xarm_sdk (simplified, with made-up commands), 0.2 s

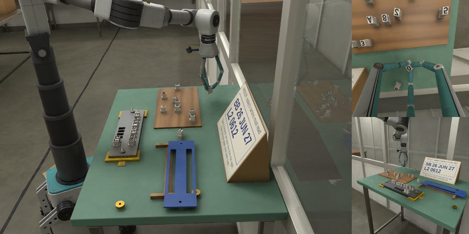R 635 -387 74, 1 0 -100, 87 50 1, 11, tips 0 -13 199, 6 3 197, -13 9 199. Base. Camera 9 -1524 680, 33 80 -50, 91 -40 -5
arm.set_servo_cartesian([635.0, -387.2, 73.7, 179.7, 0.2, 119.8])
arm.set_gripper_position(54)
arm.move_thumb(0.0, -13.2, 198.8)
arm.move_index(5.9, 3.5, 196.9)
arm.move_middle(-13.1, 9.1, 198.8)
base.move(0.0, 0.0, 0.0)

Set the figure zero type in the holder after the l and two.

arm.set_servo_cartesian([596.9, -397.3, 84.9, 180.2, 0.0, 117.3])
arm.set_gripper_position(0)
arm.move_thumb(0.0, -4.6, 196.5)
arm.move_index(1.4, 1.1, 195.3)
arm.move_middle(-2.7, -2.6, 193.7)
base.move(0.0, 0.1, 0.0)
